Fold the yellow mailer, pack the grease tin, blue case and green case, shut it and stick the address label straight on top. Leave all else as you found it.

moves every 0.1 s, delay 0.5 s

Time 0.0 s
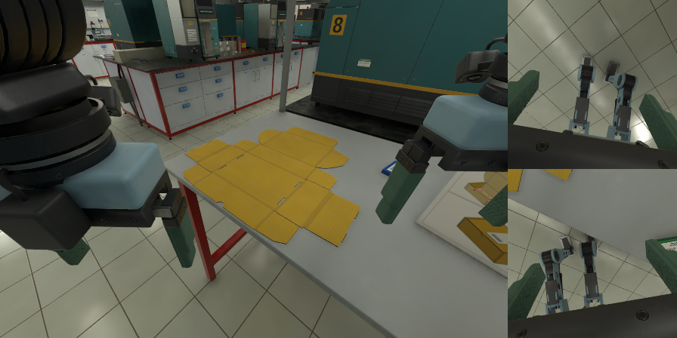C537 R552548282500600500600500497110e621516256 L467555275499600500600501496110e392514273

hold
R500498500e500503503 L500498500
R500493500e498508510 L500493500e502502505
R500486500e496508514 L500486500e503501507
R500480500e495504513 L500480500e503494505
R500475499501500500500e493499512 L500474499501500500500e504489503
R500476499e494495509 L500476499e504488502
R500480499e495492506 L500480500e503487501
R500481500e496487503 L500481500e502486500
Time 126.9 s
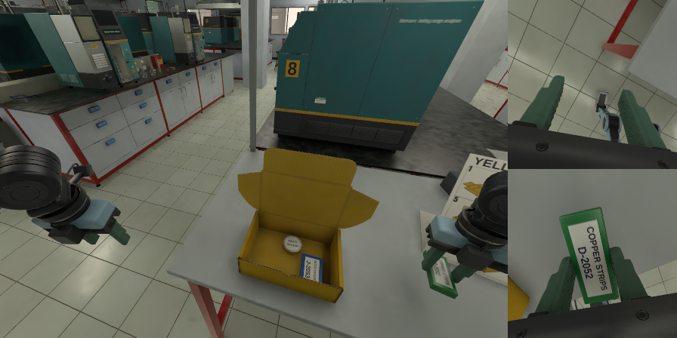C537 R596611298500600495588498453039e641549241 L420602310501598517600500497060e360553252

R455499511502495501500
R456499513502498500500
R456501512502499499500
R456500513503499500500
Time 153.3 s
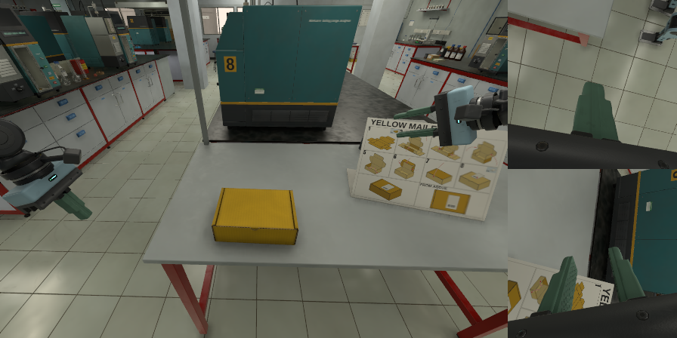C537 R591556363449550570471413540036e636530249 L401597323526597500500500400000e360551251

B502484505
B503482505
B503480506
B504477507
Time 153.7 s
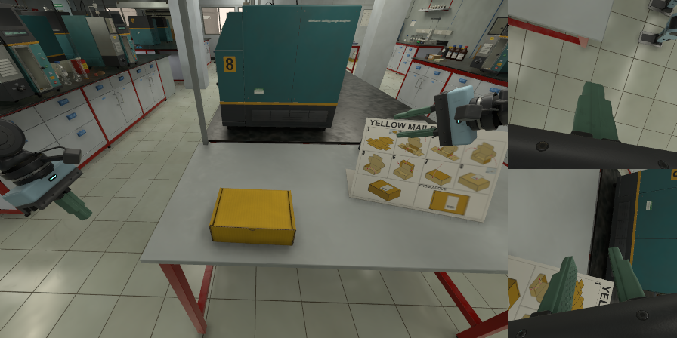C537 R591556363449550570471413540036e636530249 L401597323526597500500500400000e361551251

B504475507
B504474507
B504473508
B505471509
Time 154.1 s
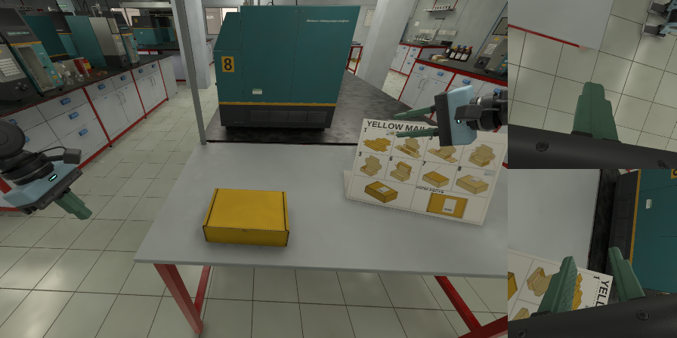C537 R591556363449550570471413540036e636530250 L401597323526597500500500400000e361551251

B505469509
B505468509
B505466510
B506465510
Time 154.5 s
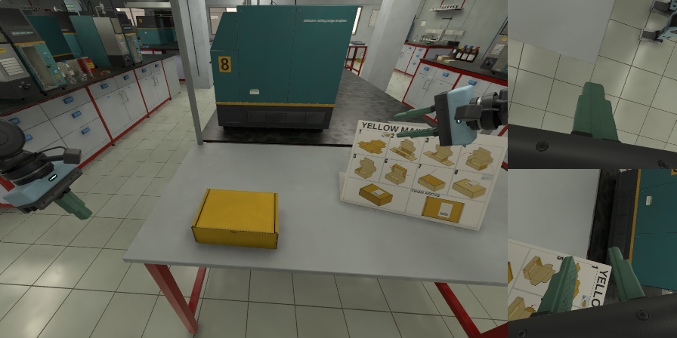C537 R591556363449550570471413540036e636530250 L401597323526597500500500400000e361551251

B506464511
B506463511
B506462511
B506462511
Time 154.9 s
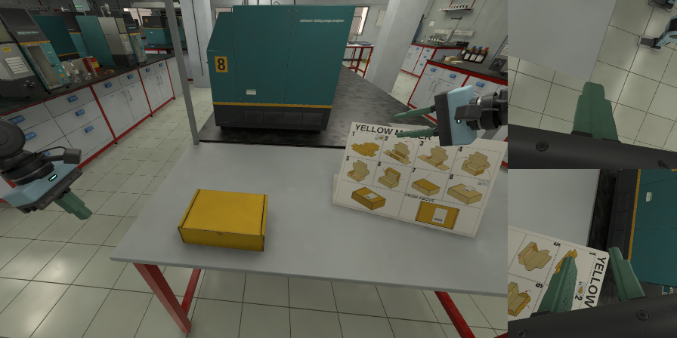C537 R591556363449550570471413540036e637530250 L401597323526597500500500400000e362551251

B507461511
B507461512
B506460512
B506460512
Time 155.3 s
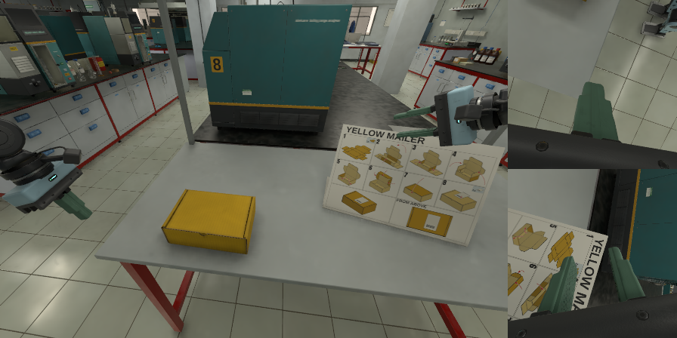C537 R591556363449550570471413540036e637530250 L401597323526597500500500400000e362551251

R500500499 B507460511
B507460511
B506460512
B506460512
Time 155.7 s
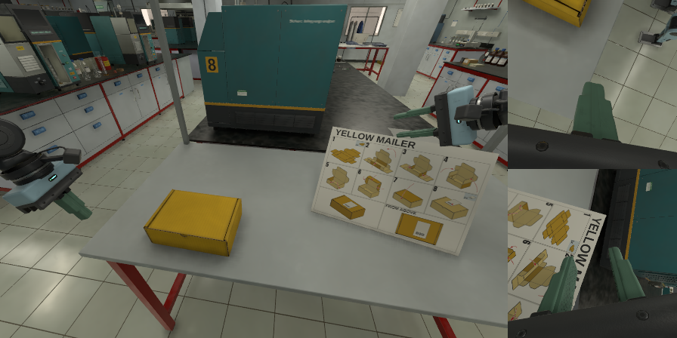C537 R591556363449550570471413540036e637530250 L401597323526597500500500400000e362551251

B506461511
B507461511
B507462511
B506463511
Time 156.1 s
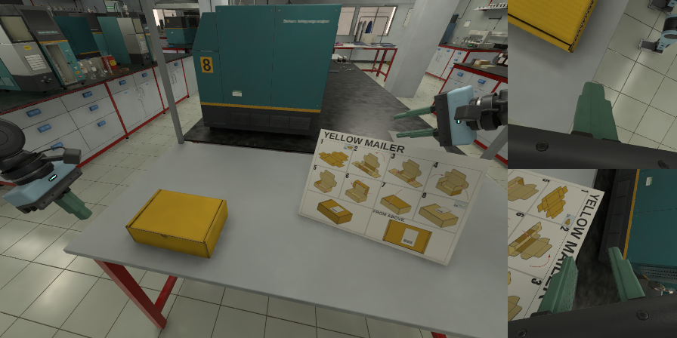C537 R591556363449550570471413540036e637530250 L401597323526597500500500400000e362551251

B505464511
B505465511
B506466510
B506468509
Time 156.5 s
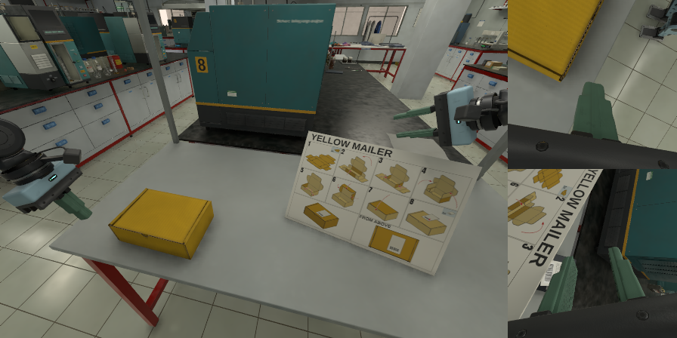C537 R591556363449550570471413540036e637530250 L401597323526597500500500400000e362551251

B505469509
B504470509
B504472508
B504474507
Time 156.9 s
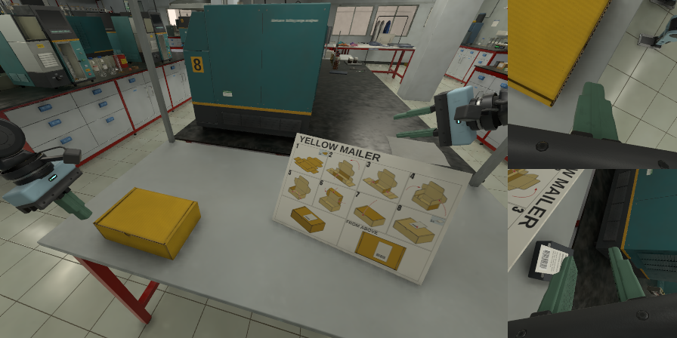C537 R591556363449550570471413540036e637530250 L401597323526597500500500400000e361551252

B504476507
B504477507
B504479506
B503481505
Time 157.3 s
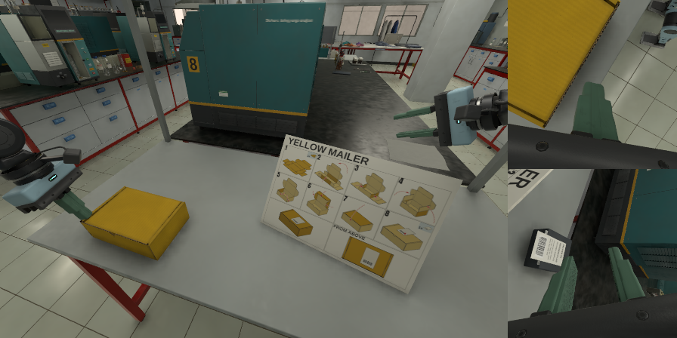C537 R591556363449550570471413540036e636530250 L401597323526597500500500400000e361551251

B502484505
B502486505
B502488504
B502490503
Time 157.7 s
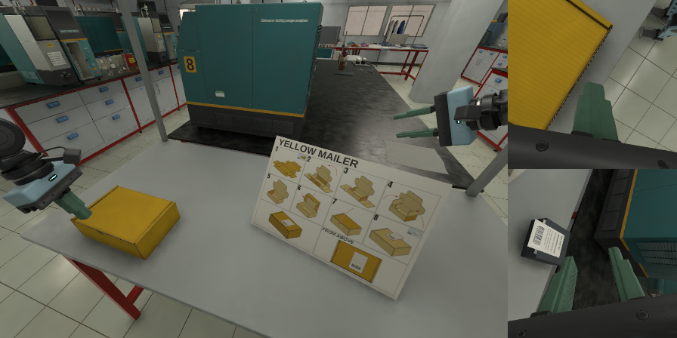C537 R591556363449550570471413540036e636530249 L401597323526597500500500400000e361551251

R500500500 B501492502
B501494501
hold
B500499500
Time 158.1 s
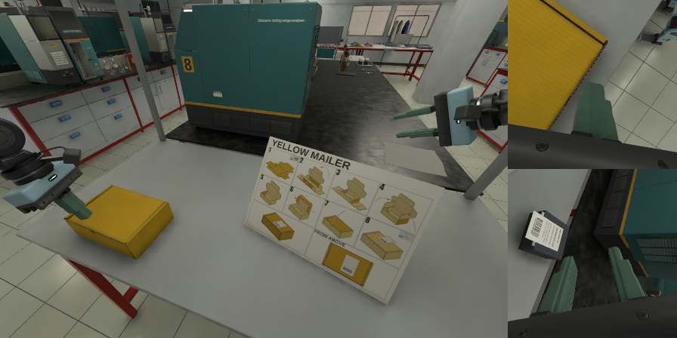C537 R591556363449550570471413540036e636530249 L401597323526597500500500400000e360551251

hold
hold
hold
R505516513500501500500
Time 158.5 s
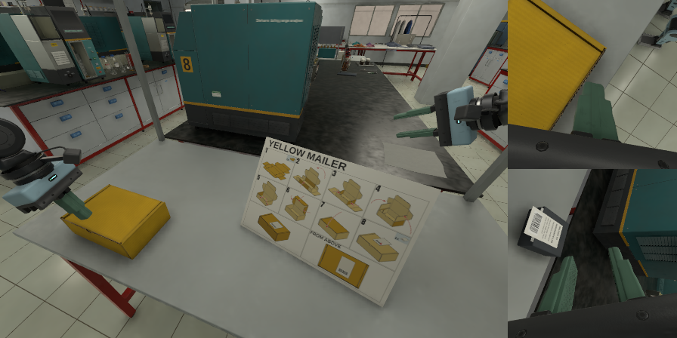C537 R591556363449550570471413540036e635530249 L401597323526597500500500400000e360551252

R510531526501502501500
R511541529501503501500
R510542526502504501500
R507544519502503500500
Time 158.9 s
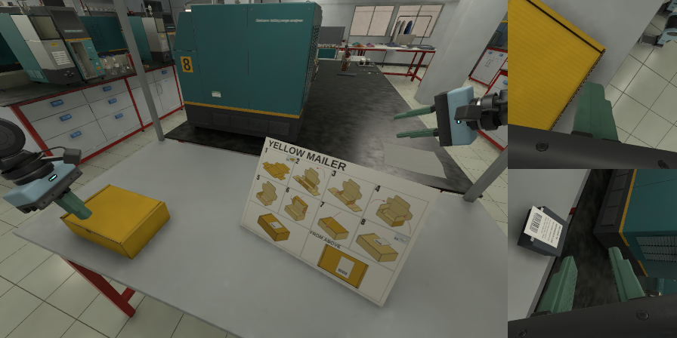C537 R591556363449550570471413540036e635530249 L401597323526597500500500400000e360551252

R506546512501503500500
R502548506501503501500
R499549501
R498549499
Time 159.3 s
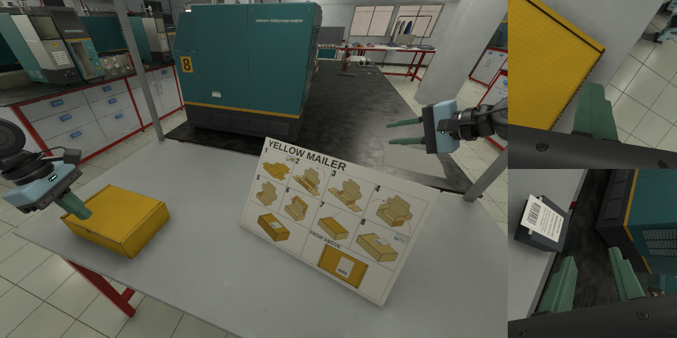C537 R595569373450549572473413540036e632537258 L401597323526597500500500400000e360551251

R498545500
R498529500
hold
hold
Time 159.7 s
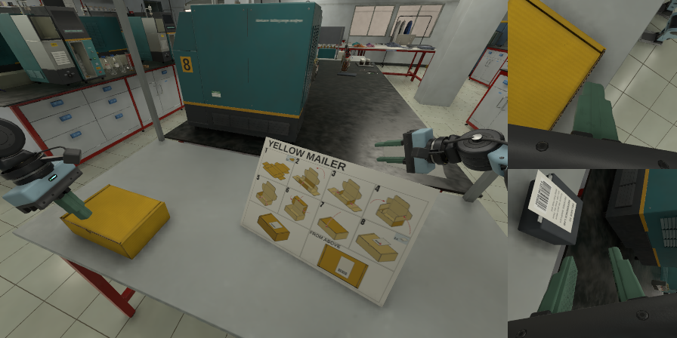C537 R596590377453547575475412540036e631549262 L401597323526597500500500400000e360551251

hold
R489508492503498506500
R478515485505497513500
R476518486506497515500
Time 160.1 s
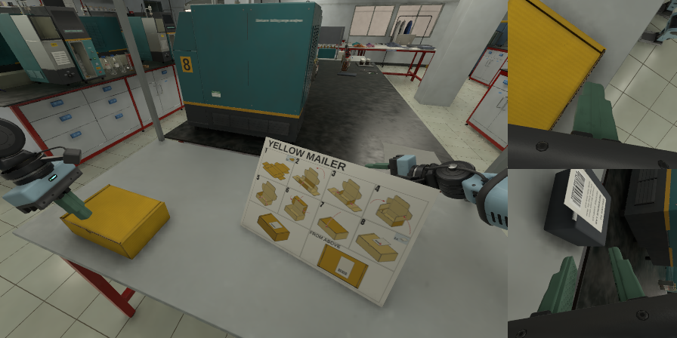C537 R596605377453547575476412540036e630557263 L401597323526597500500500400000e360551251

R477513493507497515500
R477514499507497515500
R479512504506497514500
R483510509504498509500
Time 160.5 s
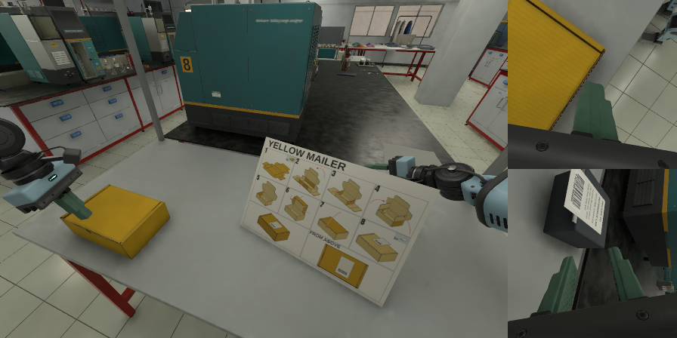C537 R592607375449542575480409537036e631563260 L401597323526597500500500400000e360551251

R486507514
R487505516
R488504516
R488504515
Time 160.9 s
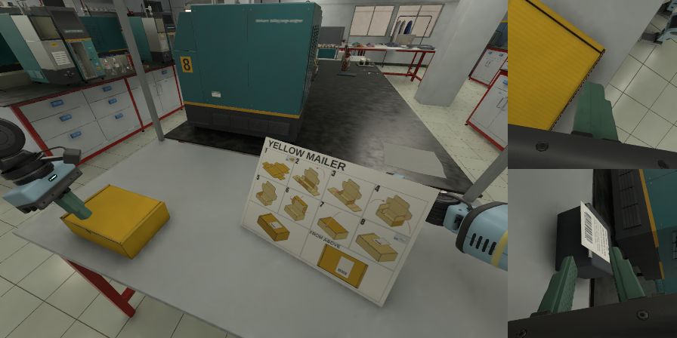C537 R582613373438522576500404528036e626580259 L401597323526597500500500400000e360551251

R489503513
R493501507
R498500502
hold
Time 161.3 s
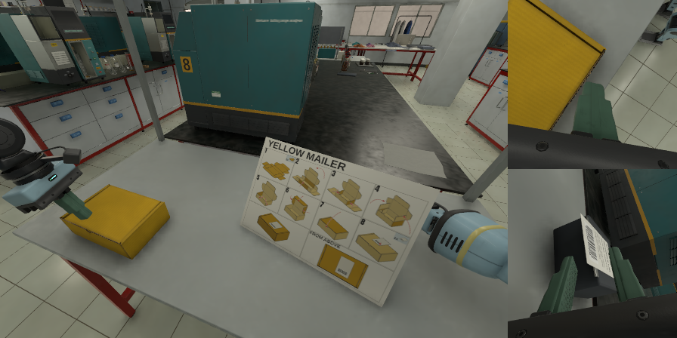C537 R576616379436516575505403525036e619584265 L401597323526597500500500400000e360551251

hold
hold
hold
R501501500
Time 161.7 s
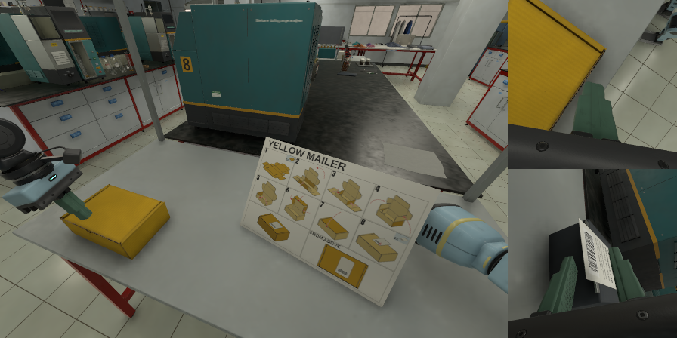C537 R572617383436517575505403525036e616585268 L401597323526597500500500400000e360551251

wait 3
R498500503500500501491
R496500505500500500482
R495500506
R495500506
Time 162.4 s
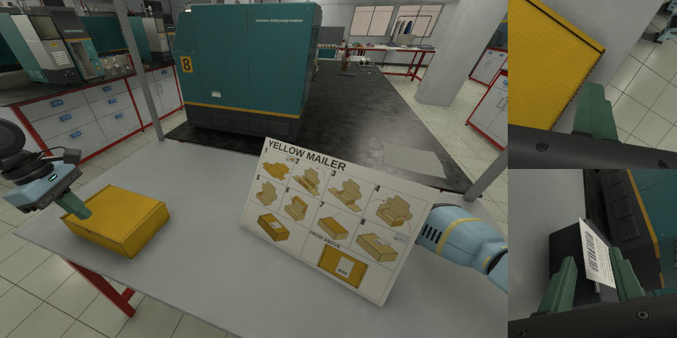C537 R573617383436517575505403525036e615585268 L401597323526597500500500400000e360551251

hold
hold
hold
R500500500500500500482
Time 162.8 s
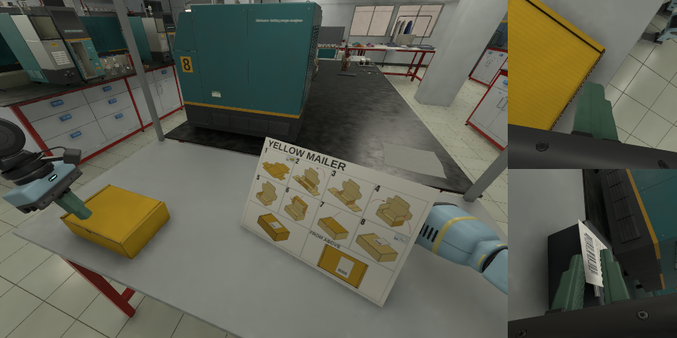C537 R571617385436517575505403525018e614585270 L401597323526597500500500400000e360551251

hold
hold
hold
hold
